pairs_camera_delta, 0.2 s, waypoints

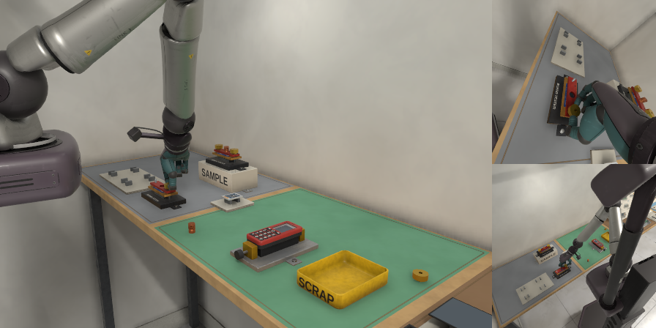R -204 67 1089, 0 97 25, -31 -23 92, 11, tips 15 28 106, 18 64 107, 6 44 67, -10 40 60, -21 39 54. Base. Camera 379, -1 -97 -25

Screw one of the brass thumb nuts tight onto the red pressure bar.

position x=+0 y=+0 z=-1 rotation rx=+0.9 ry=+35.4 rz=+8.9 grip=-11 thumb thumb_x=+2 thumb_y=+7 thumb_z=-3 index index_x=+1 index_y=-8 index_z=-3 middle middle_x=+0 middle_y=+0 middle_z=-3 ring ring_x=+0 ring_y=+0 ring_z=-1 little little_x=+0 little_y=+1 little_z=-2 | base forward=+0 left=+0 turn_left=+0.0
